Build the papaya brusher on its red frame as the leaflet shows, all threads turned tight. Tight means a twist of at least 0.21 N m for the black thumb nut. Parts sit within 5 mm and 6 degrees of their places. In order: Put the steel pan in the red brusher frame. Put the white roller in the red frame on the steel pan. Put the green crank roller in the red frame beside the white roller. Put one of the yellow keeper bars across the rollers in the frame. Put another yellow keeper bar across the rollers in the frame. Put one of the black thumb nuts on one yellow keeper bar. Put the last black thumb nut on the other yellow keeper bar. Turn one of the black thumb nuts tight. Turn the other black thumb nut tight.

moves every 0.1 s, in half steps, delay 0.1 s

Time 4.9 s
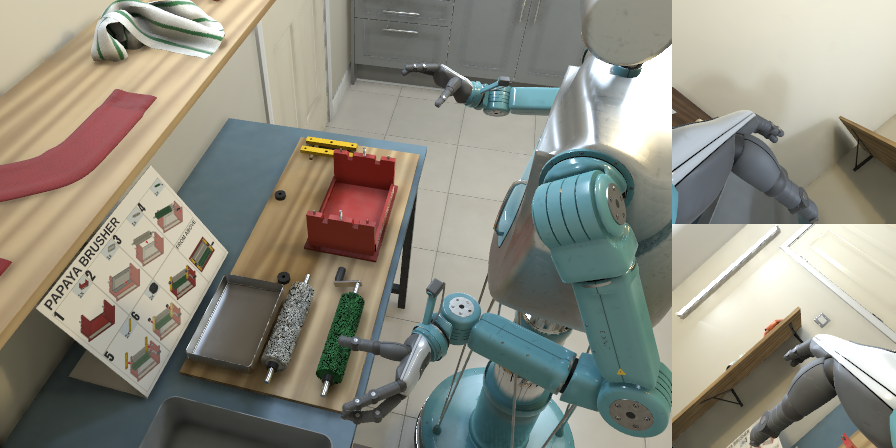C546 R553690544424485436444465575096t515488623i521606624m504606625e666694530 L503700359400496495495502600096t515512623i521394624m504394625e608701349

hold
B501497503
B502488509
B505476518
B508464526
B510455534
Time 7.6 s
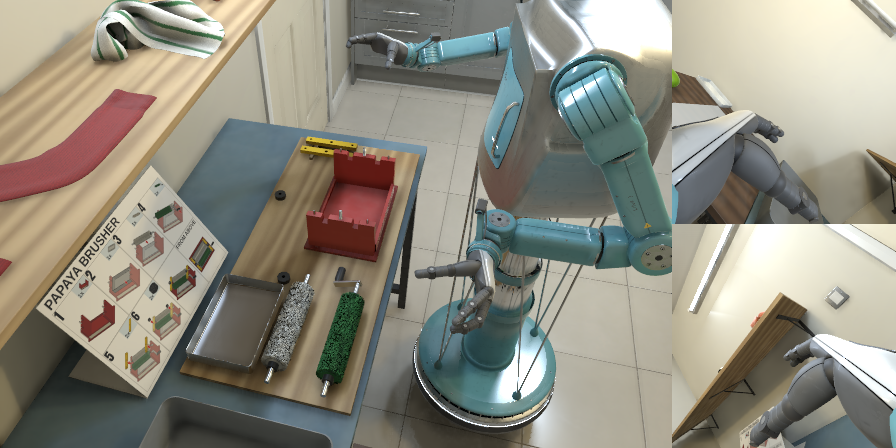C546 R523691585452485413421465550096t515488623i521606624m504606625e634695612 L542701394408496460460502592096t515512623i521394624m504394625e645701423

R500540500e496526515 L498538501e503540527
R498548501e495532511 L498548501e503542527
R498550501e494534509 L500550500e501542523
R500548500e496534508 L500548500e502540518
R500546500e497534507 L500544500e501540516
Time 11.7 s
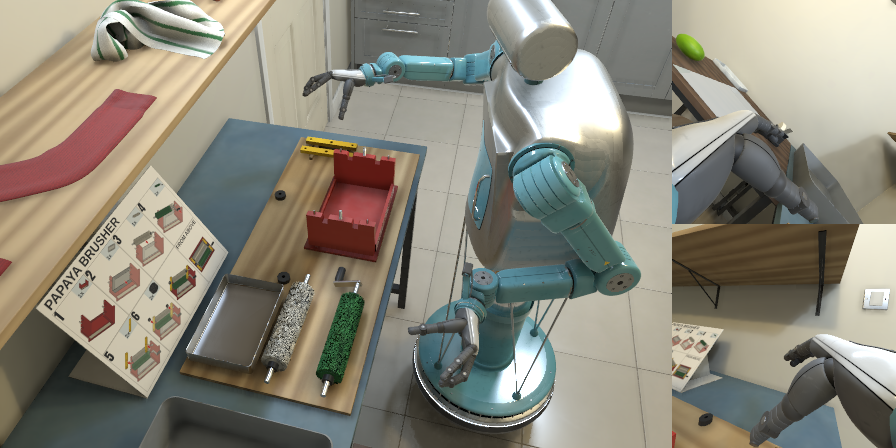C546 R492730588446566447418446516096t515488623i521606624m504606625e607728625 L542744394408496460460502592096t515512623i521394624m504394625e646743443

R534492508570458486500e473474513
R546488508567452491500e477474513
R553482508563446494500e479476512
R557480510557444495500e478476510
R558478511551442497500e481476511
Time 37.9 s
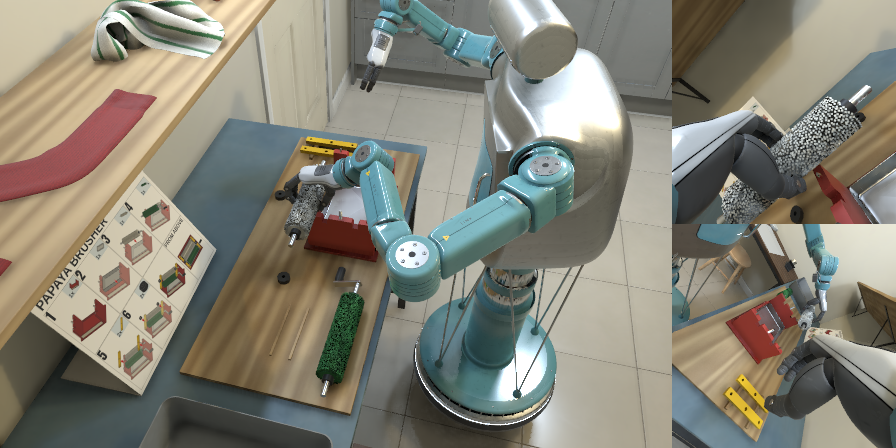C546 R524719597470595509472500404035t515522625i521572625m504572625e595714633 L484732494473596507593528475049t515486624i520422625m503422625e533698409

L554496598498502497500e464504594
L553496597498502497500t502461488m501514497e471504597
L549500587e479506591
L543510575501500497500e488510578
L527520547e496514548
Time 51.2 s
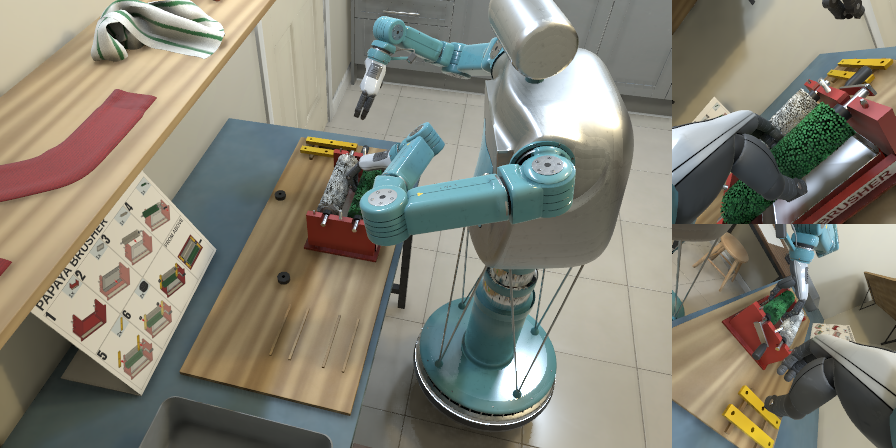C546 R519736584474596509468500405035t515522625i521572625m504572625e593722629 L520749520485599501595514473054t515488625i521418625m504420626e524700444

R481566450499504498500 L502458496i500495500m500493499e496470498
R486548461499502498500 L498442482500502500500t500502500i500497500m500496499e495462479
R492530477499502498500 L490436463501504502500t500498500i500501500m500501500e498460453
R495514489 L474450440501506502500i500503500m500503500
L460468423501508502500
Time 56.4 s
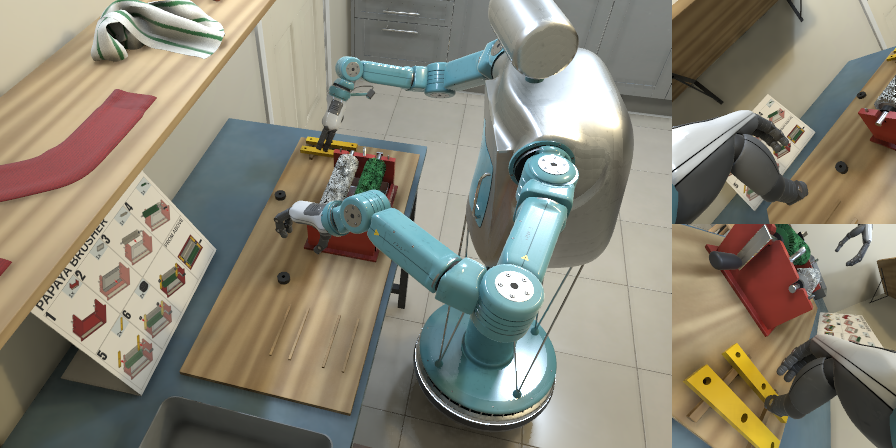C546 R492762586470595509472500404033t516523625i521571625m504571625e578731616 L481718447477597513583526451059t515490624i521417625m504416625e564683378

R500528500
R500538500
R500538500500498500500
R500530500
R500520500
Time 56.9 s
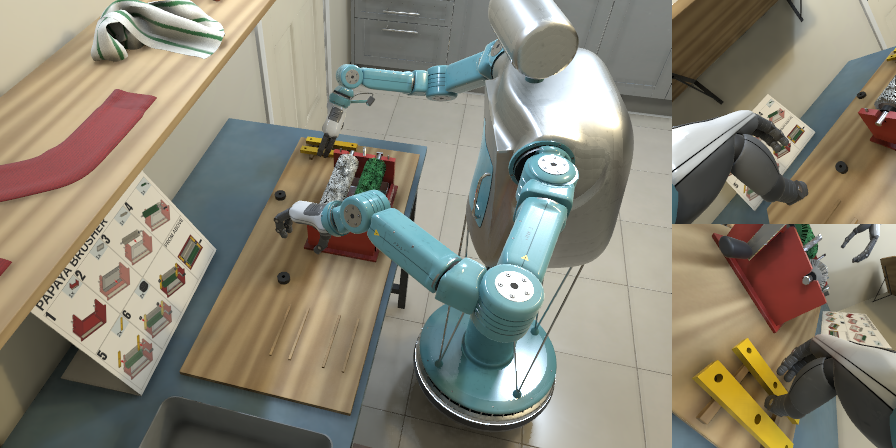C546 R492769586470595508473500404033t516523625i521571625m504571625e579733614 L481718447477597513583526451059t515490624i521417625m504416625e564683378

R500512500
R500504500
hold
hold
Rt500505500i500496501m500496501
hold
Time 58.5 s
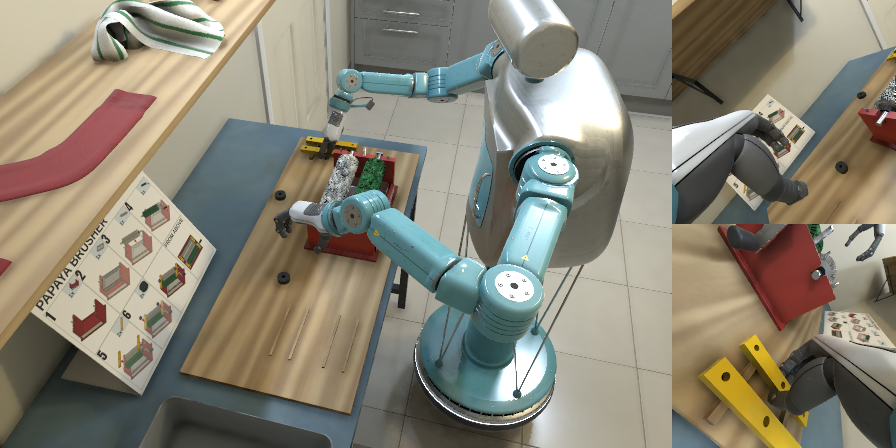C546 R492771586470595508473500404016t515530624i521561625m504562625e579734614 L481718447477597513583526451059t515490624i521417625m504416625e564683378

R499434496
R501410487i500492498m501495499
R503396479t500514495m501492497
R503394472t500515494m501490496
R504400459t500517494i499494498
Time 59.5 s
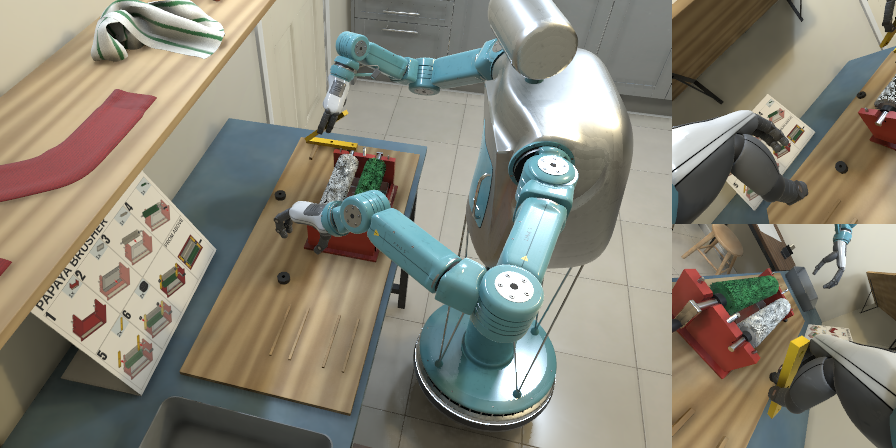C546 R494734563470595509473500404008t517535623i521553623m503564626e565725611 L481719447478597513583526451059t515490624i521417625m504416625e564684378

R512500388t497515495i500499500m501487495
R513500390t497512496i499500500m502488495
R513500390t496509497i500502501m502489495
R512500388
R512502388
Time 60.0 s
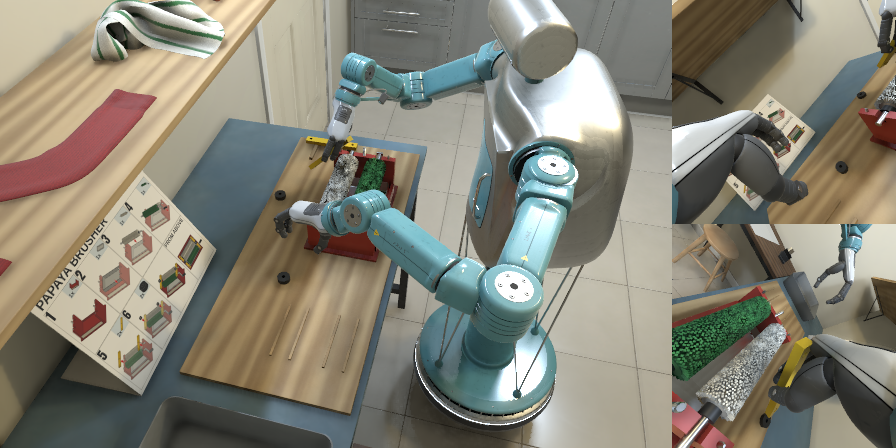C546 R497734533470595509473500404010t517535623i521555624m504564626e556727597 L481718447477597513583526451059t515490624i521417625m504416625e564684378

R511500391t496510497
R513500390t496512496i500498499m500488495e472486437
R513500390t497514495i500496498m500487494e472480437
R512500396t497512496i500498499m500488495
R510502404t497514495m501487494
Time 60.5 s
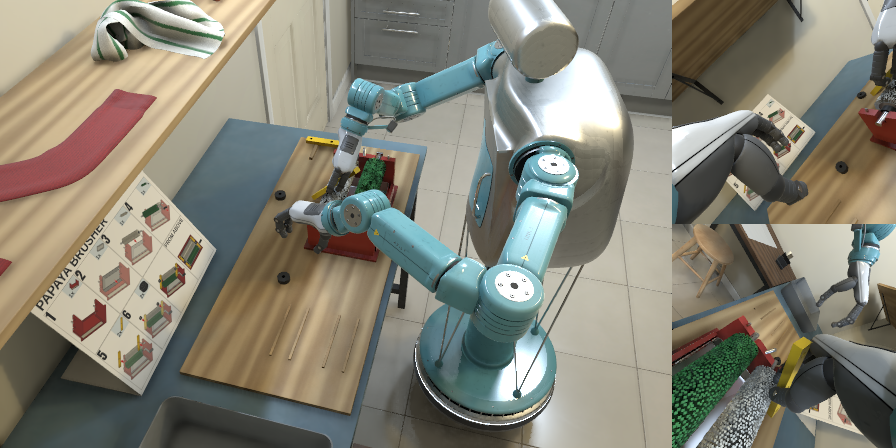C546 R500734504470595509473500404009t516535624i521554623m504564626e548725579 L482718447477597513583526451059t515490624i521417625m504416625e564683378

R507504425t498516494i499498499m501487494
R506512455i499496499
R504514481
R502508492
Rt502509497i500494497m500498500
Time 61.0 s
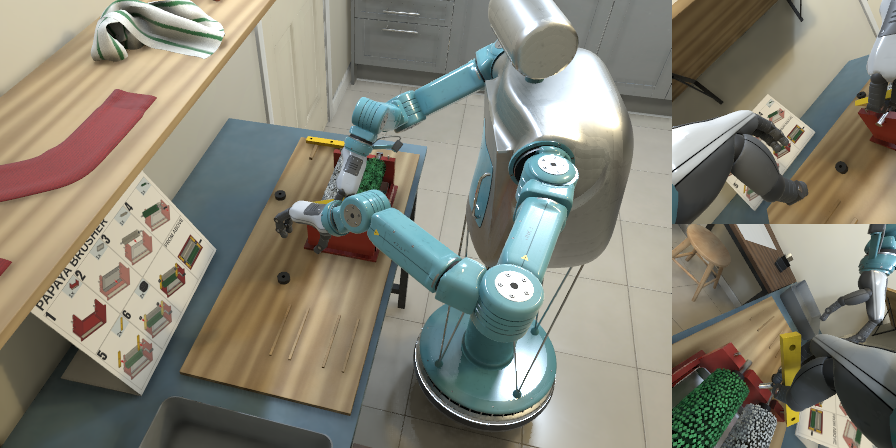C546 R501736490470595509473500404000t514544620i521553624m504555621e546724566 L482718448478597513583526451059t515490624i521417625m504416625e564683378

Rt502499501i500497499m500503503
Rt502501500i500496499m500502502
Rt502500500i500498499
Rt501500501i500498500
hold
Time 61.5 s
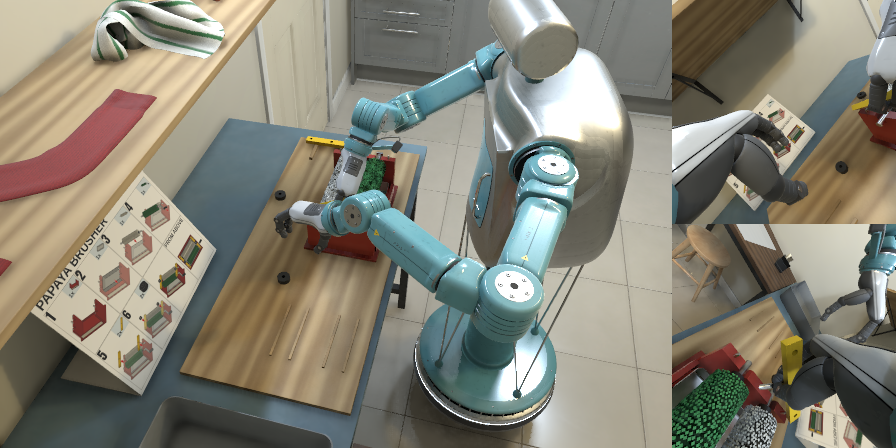C546 R501736490470595508473500404000t515543621i521553623m504556624e546724566 L481718447477597513583526451059t515490624i521417625m504416625e564683378

Rt501501500
R500490500502500503500t501502499i500497499m500499500
R502472499507498507500
R502460511512496511500m500498500
R500460532515496512500
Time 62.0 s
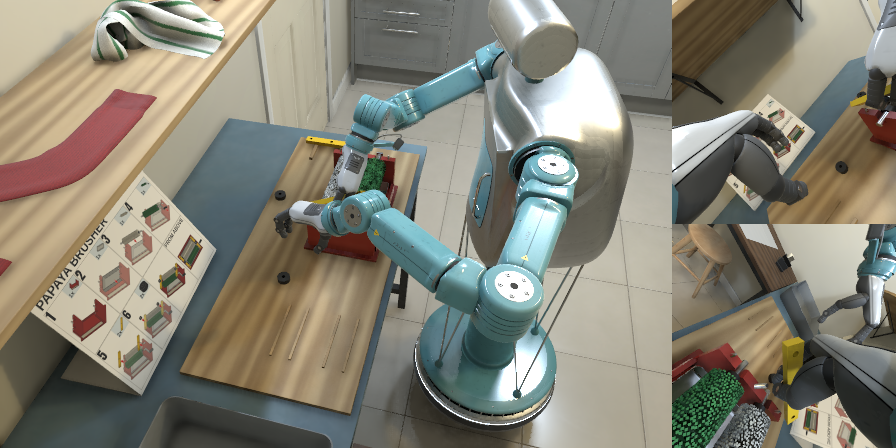C546 R501732490467594511474502404000t515542622i521552624m504556624e545722566 L481718447477597513583526451059t515490624i521417625m504416625e564683378

R497472560515496512500m500499500
R494486584514496510500e495478575
R492496599511496509500t501505499i499496499m500499500e502480593
R493498604511496509500t501507498i499495498m500498499
R494500605513496508500i499494498
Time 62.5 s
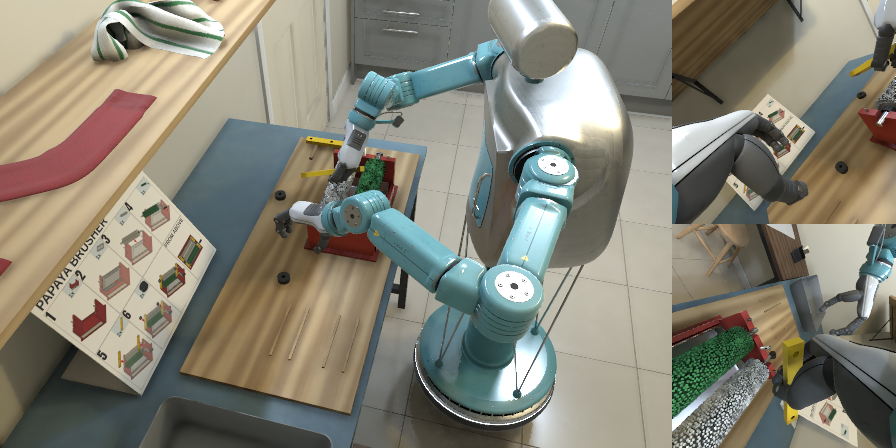C546 R500727510457588521477512403000t515542622i521552624m504555624e543716580 L481719447478597513583526451059t515490624i521417625m504416625e564684378

R494500605513496508500t502509497i499493497m500497499 L500500500
R494500605511496509500t502507498i500495498m500498499
R492500607511498509500
R492500607513498508500i500494497m500497499e545500571
R493500604513496508500t502507497e549500566
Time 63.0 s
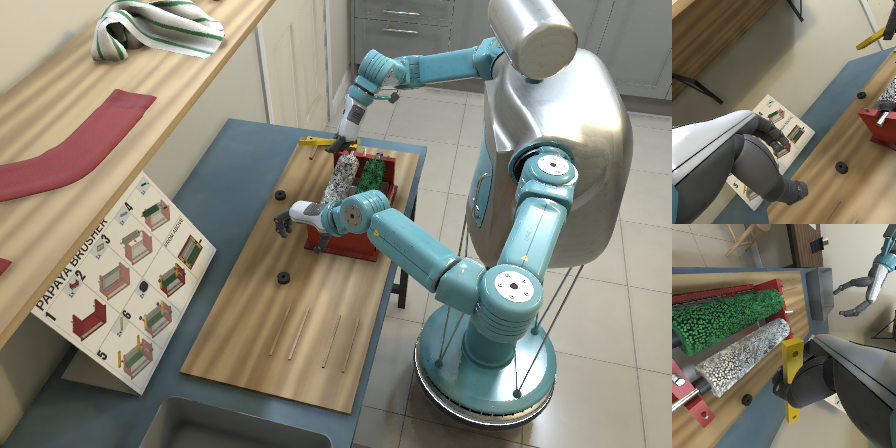C546 R498727539448581529479520404000t514543622i521552624m504555624e552716602 L481719448477597513583526451059t515490624i521417625m504416625e564684378

R491500605513496508500e552494566
R492502607513496508500i499494498
R491510605511498509500
R492524602511498509500
R491544590510498508500
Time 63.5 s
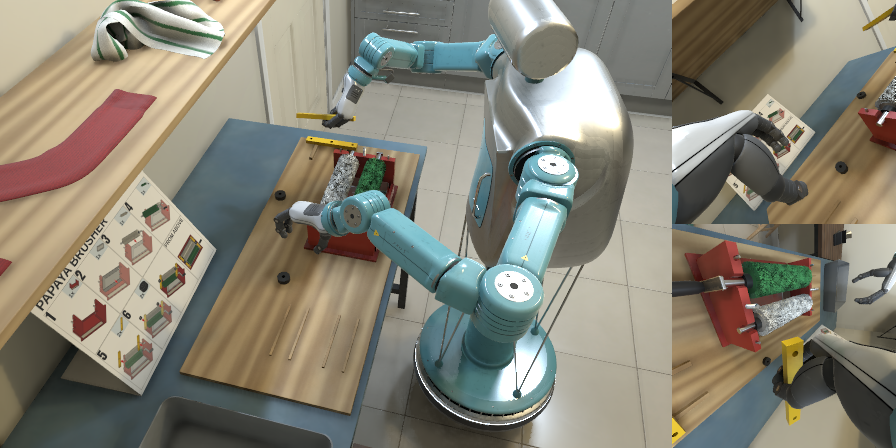C546 R495728567441573535480529406000t514543622i521552624m504554624e567714620 L481719448478597513583526451059t515490624i521417625m504416625e564683378

R490568574
R487586559504500502500
R488594547
R490596538t502508497i499493497
R490594536t503510497i499491497m500497499
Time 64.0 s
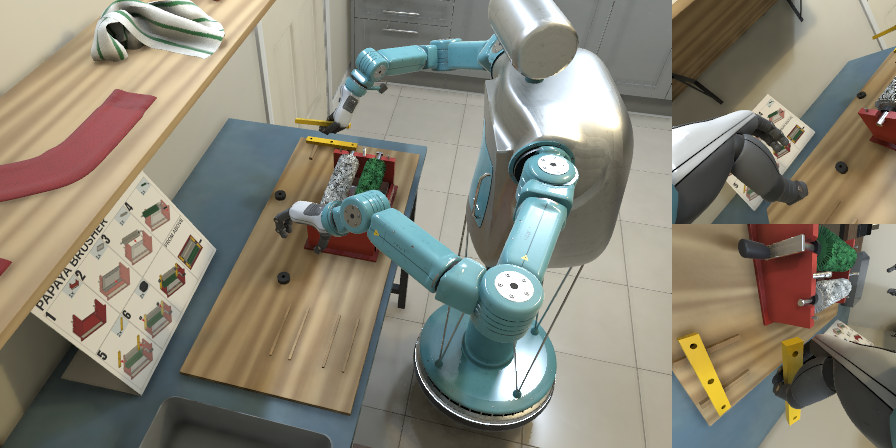C546 R492748585438569537480532407000t514543622i521552624m504554624e582717628 L481719448477597513583526451059t515490624i521417625m504416625e564683378

R492582527t503512495i499490496m500496498
R497564514t503513495
R501546504t503514494i499489495m501496498
R500536500t503508497i500493497m501498499
R500530500
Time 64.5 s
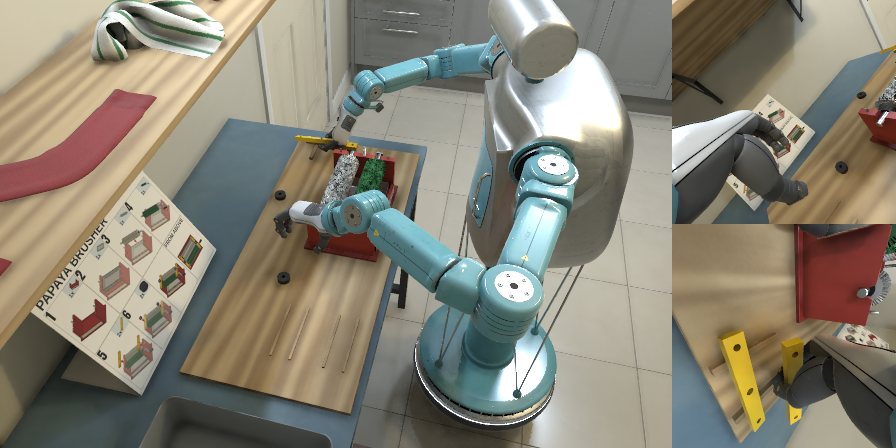C546 R491766590438569538480532407000t514544622i520551624m504553624e586722627 L481719447477597513583526451059t515490624i521417625m504416625e564683378

R500524500
R500516500
hold
R502502499
hold
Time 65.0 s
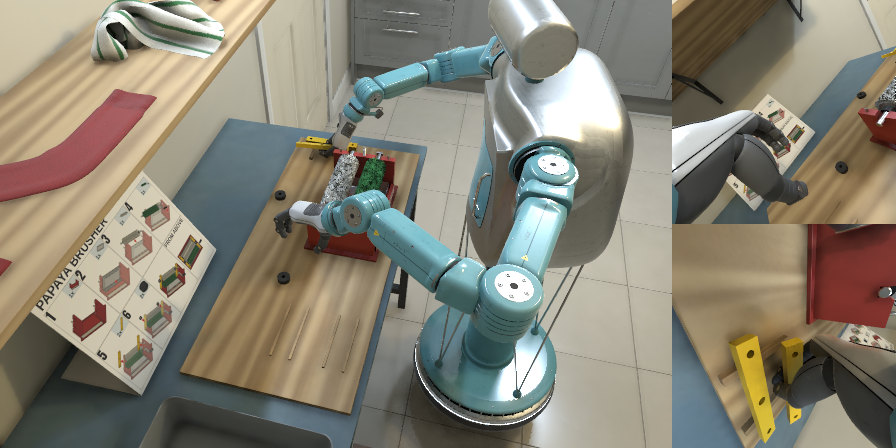C546 R491771590438569538480532408000t514543622i521551624m505554624e586724626 L481719448477597513583526451059t515490624i521417625m504416625e564683378

hold
hold
R499498498496500501500t501504499i499497499m500499500
R498496497492500503500t500501500i500499500m500499500
R498496497491500504500t500499500i500501500m500501500
R499496496492500503500t500499500i500501500m500502500
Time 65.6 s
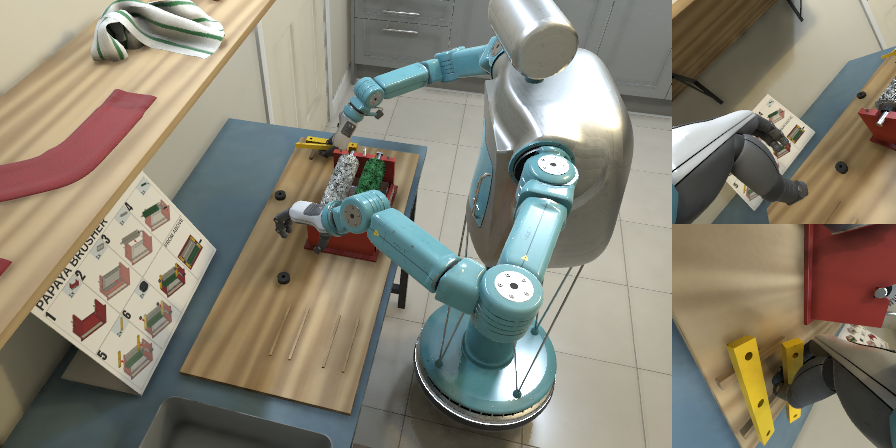C546 R491771589438570535479529406000t514542622i521552625m505554624e587724626 L481719448477597513583526451059t515490624i521417625m504416625e564683378

R499498496491500501500t500498500i500502500m500503500
R499498496491500501500t501497500i500503500m500503500
R499498496491500504500t501489501i500511500m500510500
R499500496491500504500t501483502i500517501m500514500
R499500496492500503500t501478502i500521501m500521500
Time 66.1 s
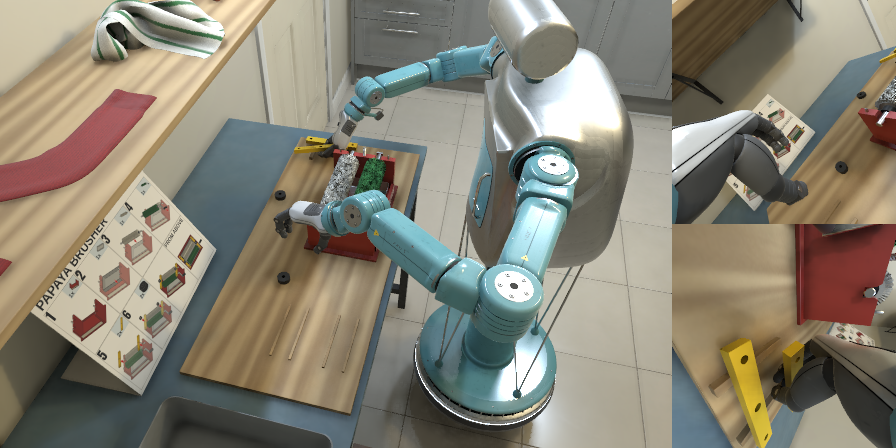C546 R490770588436571529479520404010t514535623i521559625m505562624e588724626 L481719448477597513583526451059t515490624i521417625m504416625e564683378

R498498497492500503500t500482501i500517500m499522499
R499498496491500501500t500488500i500511500m499520498
R499500496491500501500m499508500
R499502496492500503500m500497501
R499502496492500503500m500493502
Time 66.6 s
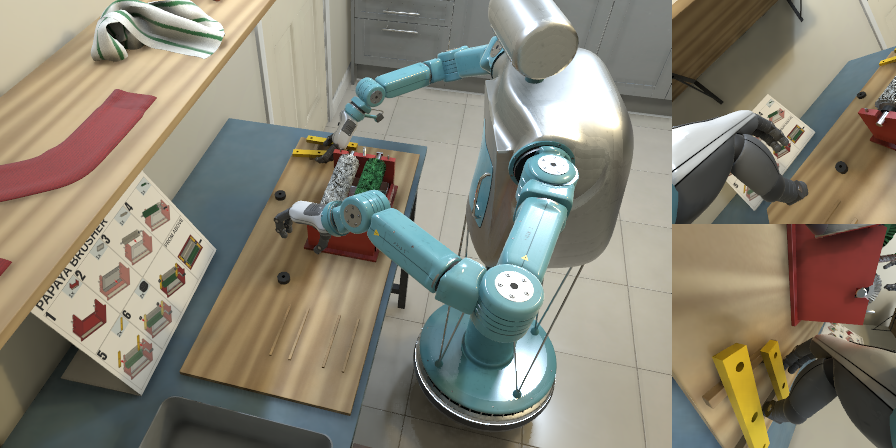C546 R490770586435572524479512403055t515514624i521580626m504588624e589724627 L481719447477597513583526451059t515490624i521417625m504416625e564683378

R499500496492500503500m500494501
R499500496492500503500
R499502496494500502500
R501498497494500502500
R502482499
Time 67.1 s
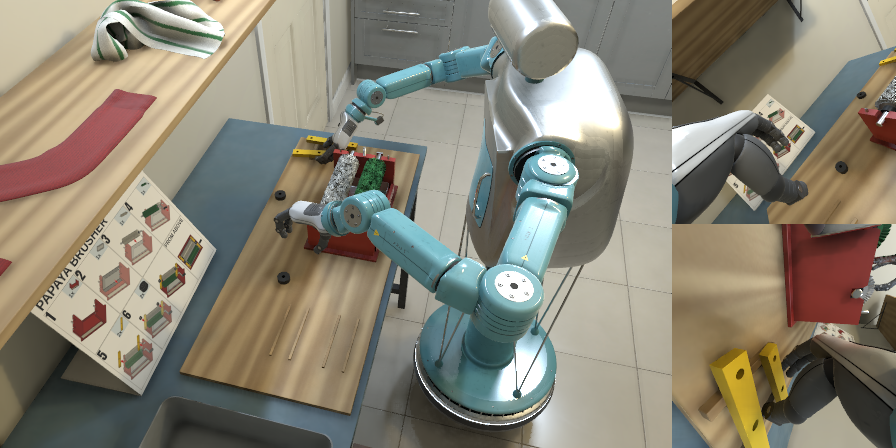C546 R490770585433572519478505403052t515513624i521580626m504581625e590724627 L481719448477597513583526451059t515490624i521417625m504416625e564683378

R504466499499500498500
R500460500497502488500
R495464503490504475500
R491474508487504463500
R488482511484506455500
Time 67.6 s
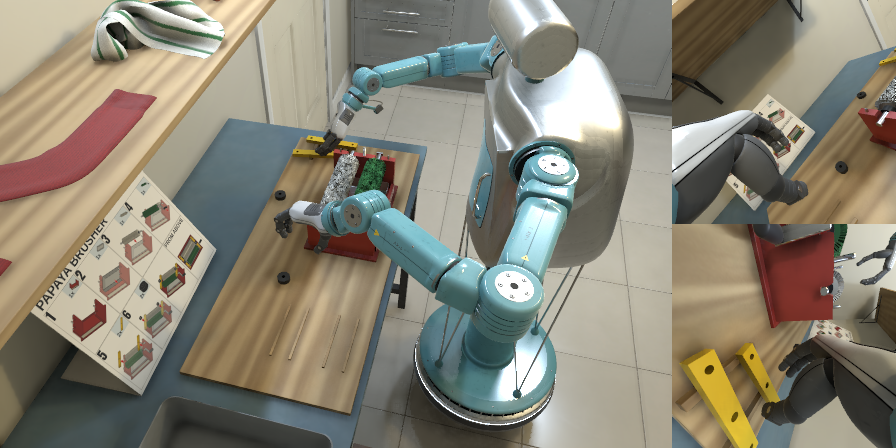C546 R490762585443580516477503403052t515513624i521580626m504581625e588721628 L481719447477597513583526451059t515490624i521417625m504416625e564683378

R488486511484506455500
R488488508486506458500
R492492506492504470500
R495496503495502482500
R498498501496502491500
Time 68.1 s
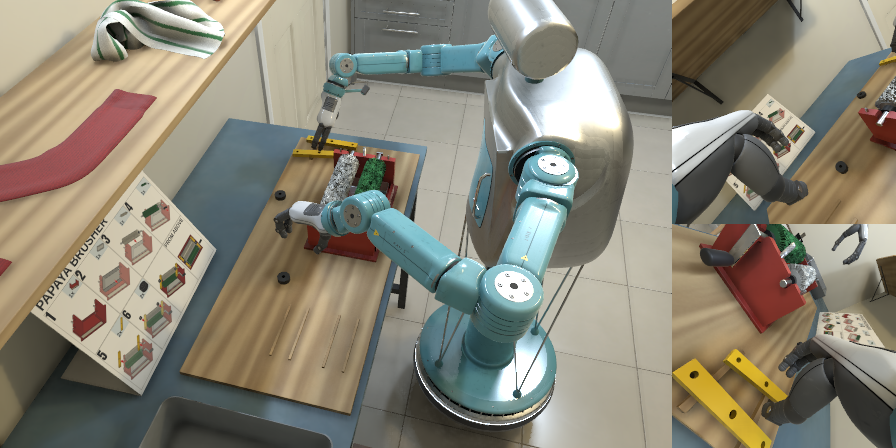C546 R489760587474596507473500404052t515513624i521580626m504581625e574718623 L481719447477597513583526451059t515490624i521417625m504416625e564683378

hold
hold
R496504498501494502500t500503500i500497500m500497500
R494510494501488502500t500505500i500495500m500495500
R493512493500484500500i500495500m500495500
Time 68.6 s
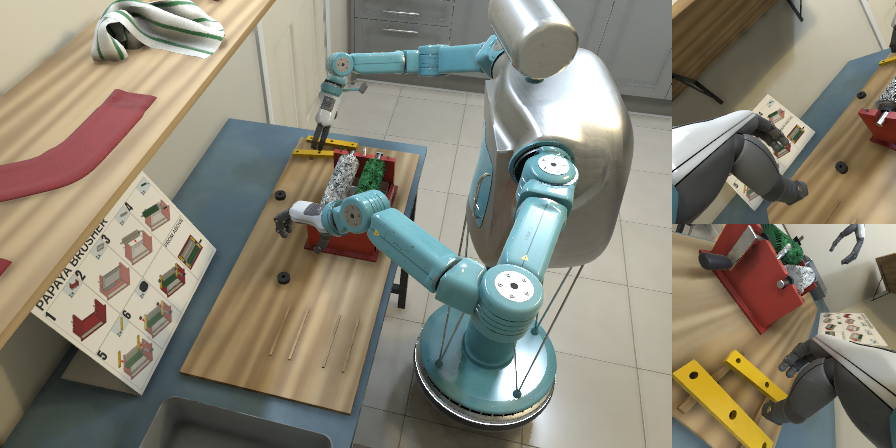C546 R488760587476597506475500403050t515514624i521579626m504579625e572718622 L482719448477597513583526451059t515490624i521417625m504416625e564683378

R493514493500484500500t500504500i500495500m500495500
R493518493501486502500t501500500i500499500m500499500
R494524494501488502500t501505499i500496499m500498499
R496528498500492500500t500501500i500499500m500499500
R499532498t500503500i500497500
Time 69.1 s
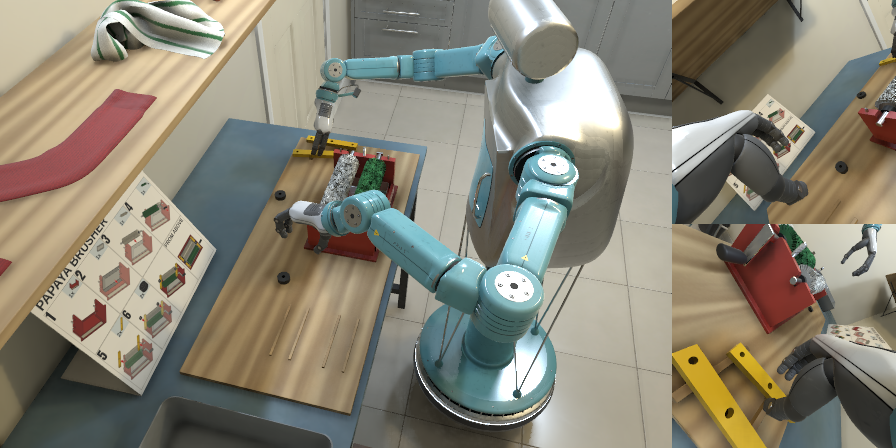C546 R486765585475597503488500401038t516520624i521573625m504574625e568719618 L481719447477597513583526451059t515490624i521417625m504416625e564683378

R500528500t500510499i500492499m500496500
R500522500t500502500i500498500m500499500
R500512500t500498500i500503500
hold
hold
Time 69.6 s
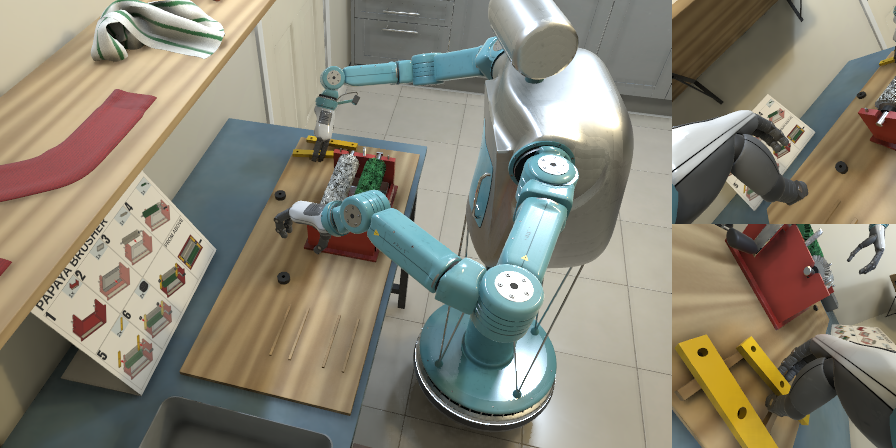C546 R486771585475597503489500401034t515523624i521571625m504572625e567721616 L481719448477597513583526451059t515490624i521417625m504416625e564683378

R500500500i500501500
Rt500502500i500497500m500498500
Rt500504500i500495500m500495500
hold
Rt500504500i500495500m500495500
Ri500495500m500495500
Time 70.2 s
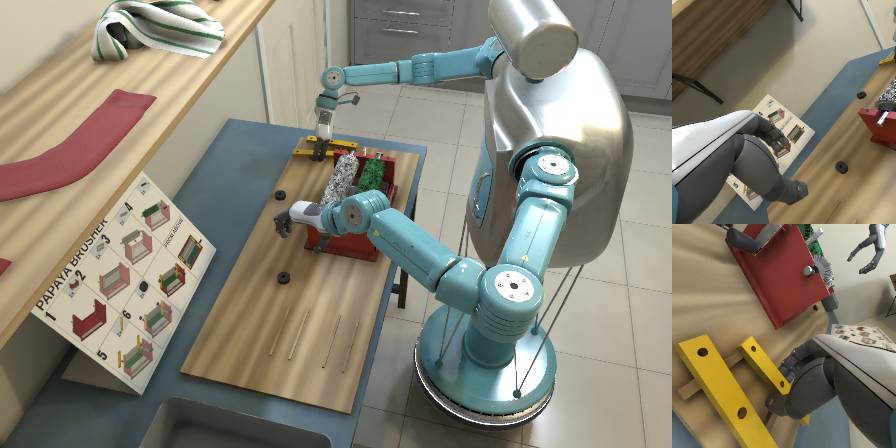C546 R486771585475597503489500401029t515524624i521568625m504568625e567721616 L481719448477597513583526451059t515490624i521417625m504416625e564683378

Rt500503500i500495500m500495500
Rt500503500i500495500m500495500
Rt500503500i500495500m500495500
Rt500503500i500495500m500495500
Ri500498499m500499499
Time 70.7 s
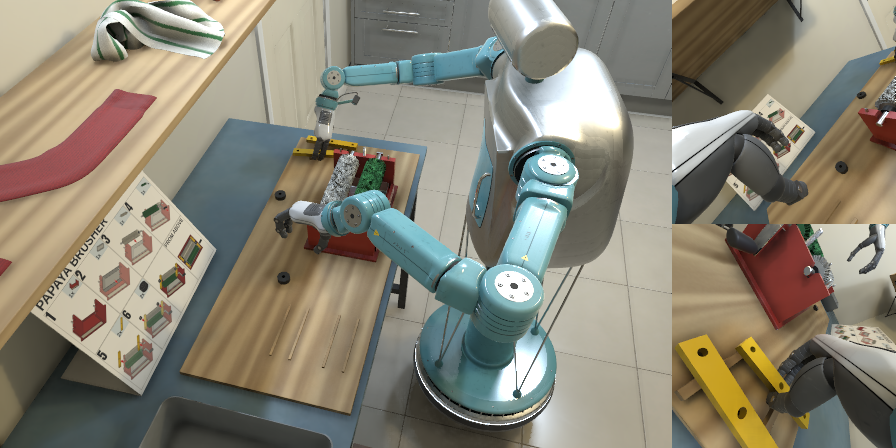C546 R486771585475597503489500401020t516527624i521562626m504561626e567721616 L481719447477597513583526451059t515490624i521417625m504416625e564683378

Rt501511497i499494497m500498498
Rt501520494i499490496m501496497
Rt501521494i499488496m501494498
Rt501520494i500487496m501493498
hold
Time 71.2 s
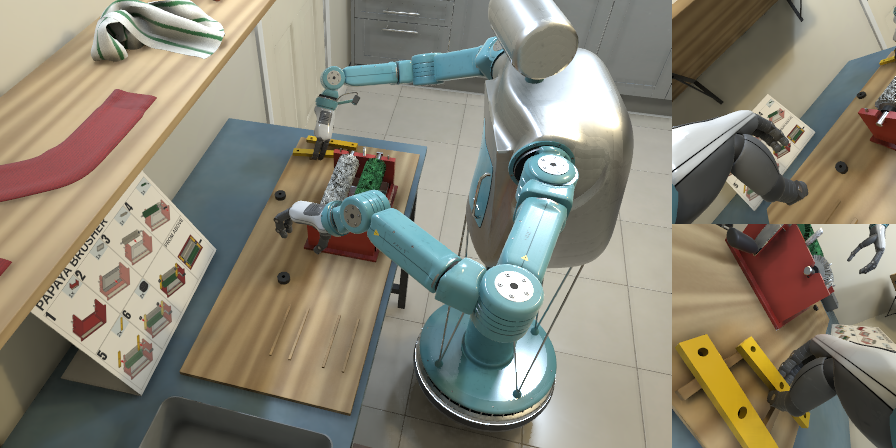C546 R486771585475597503489500401017t515530624i521561625m504562625e567721616 L481719448477597513583526451059t515490624i521417625m504416625e564683378

hold
Rt502519494
R500496500
R500476500
R499450498
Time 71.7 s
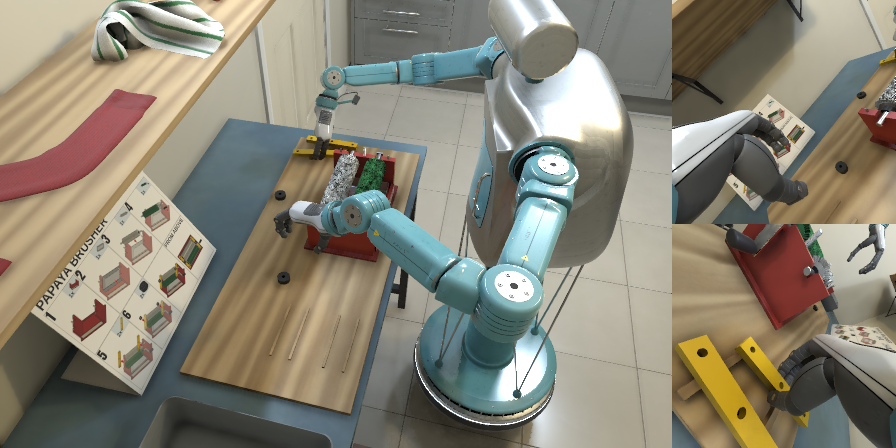C546 R486770585475597503489500401017t516529624i522561625m505561625e567721616 L481719448477597513583526451059t515490624i521417625m504416625e564683378

R502424492
R503404483
R503394476
R504396466500502500500
R509408448
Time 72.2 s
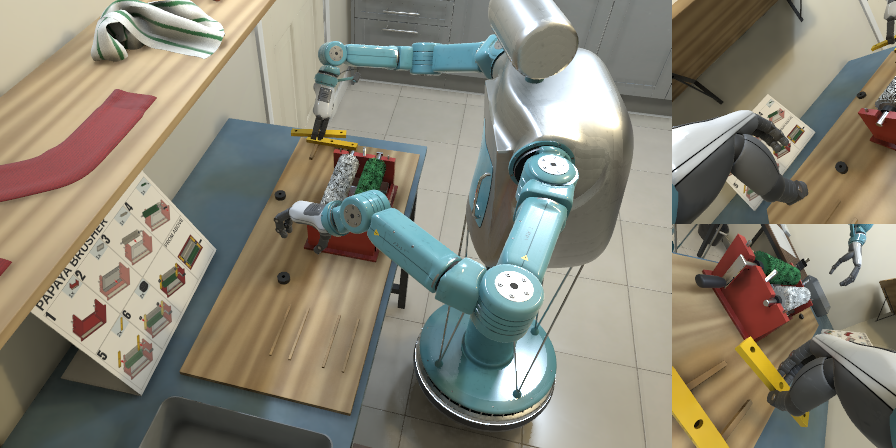C546 R487747581475597503488500401017t516529624i522561625m505561625e566715619 L481719448477597513583526451059t515490624i521417625m504416625e564683378

R512426429499504498500e479476495
R513454409499504498500
R516480398500504500500
R517496392500506500500
R518500391500506500500
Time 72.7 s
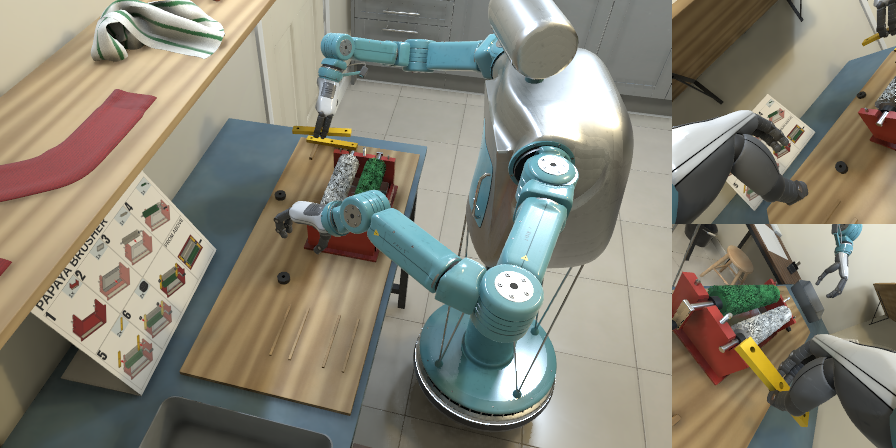C546 R490734559475597505484501401017t516529624i522561625m505561625e560711616 L481719447478597513583526451059t515490624i521417625m504416625e564684378

R517500390498506501500
R516500391498504501500
R517500392499504498500
R518500391499506498500
R518500391500506500500
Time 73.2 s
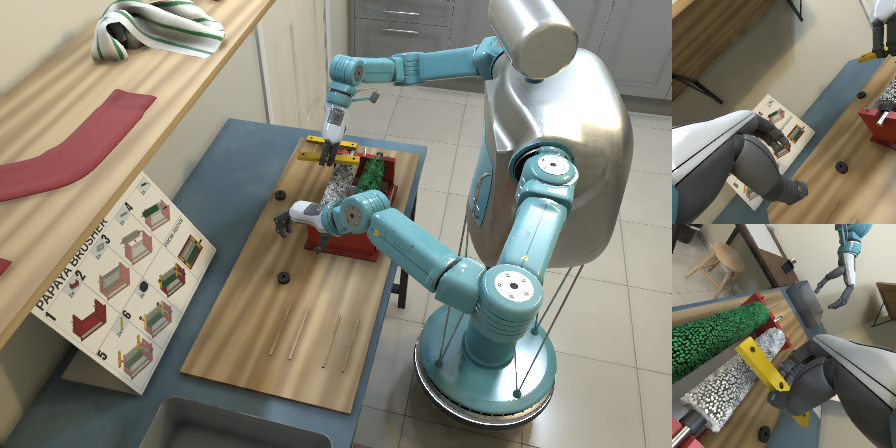C546 R495734530476597506479501402017t516529624i522561625m505561625e552713603 L481719448477597513583526451059t515490624i521417625m504416625e564683378

R518500391500504500500
R517502392498504501500t503519494
R517502392498506501500
R515500401
R514500413500504500500
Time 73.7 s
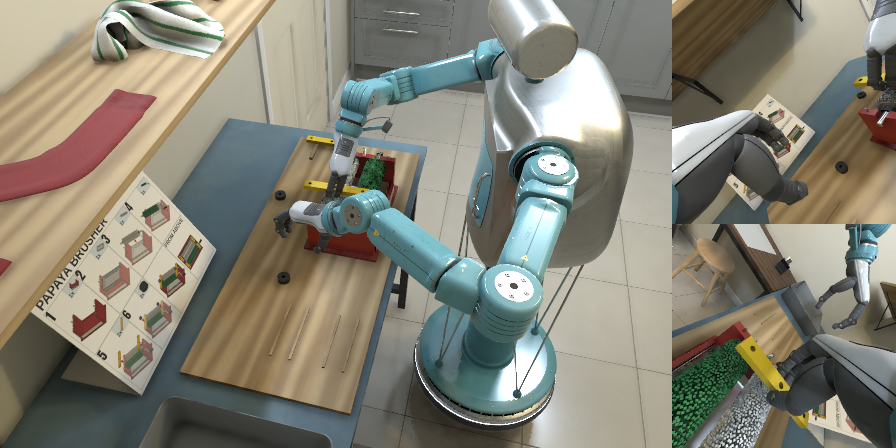C546 R499734501477597507474500403017t516529624i522561625m505561625e543714583 L481719448478597513583526451059t515490624i521417625m504416625e564683378

R510506440
R507510467
R503508486
R501502497498500501500
hold
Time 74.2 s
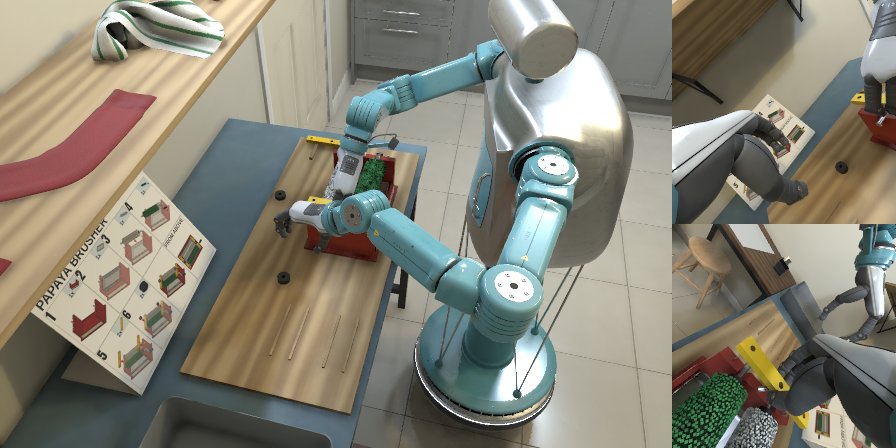C546 R501736489477597507473500404017t517529624i522561625m505561625e541714572 L481719448477597513583526451059t515490624i521417625m504416625e564684378

hold
hold
R500506500500498500500
R499514503501494502500
R499518503
R500518500
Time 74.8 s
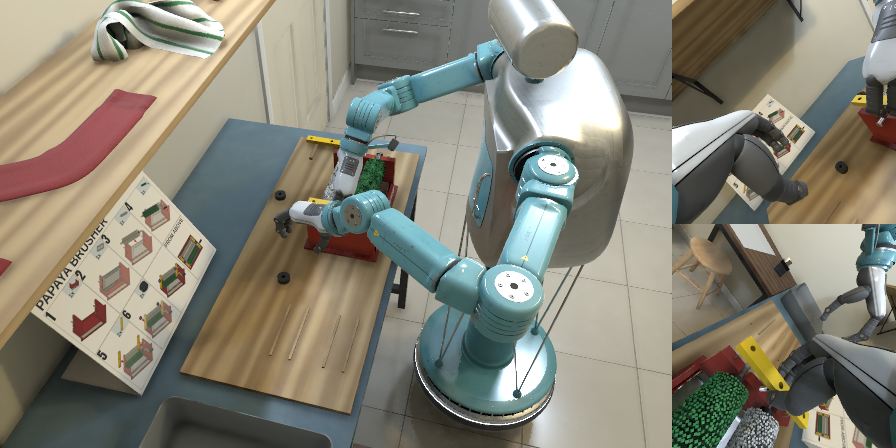C546 R501737489476597506475500403017t517529624i522561625m505561625e541715572 L481719447477597513583526451059t515490624i521417625m504416625e564684378

R500522500
R500524500
R500522500
R500518500
R500512500
